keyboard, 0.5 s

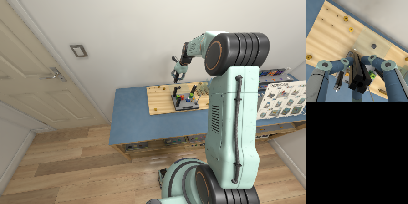R 188 521 642, -7 96 27, 99 3 14, 20, tips 0 -16 145, 16 8 146, -17 10 146. Base. Head -7 53. Camera 764, 0 80 60, 100 0 0

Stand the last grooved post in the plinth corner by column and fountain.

> d114 r1 s67 k2 q1 l1 x15
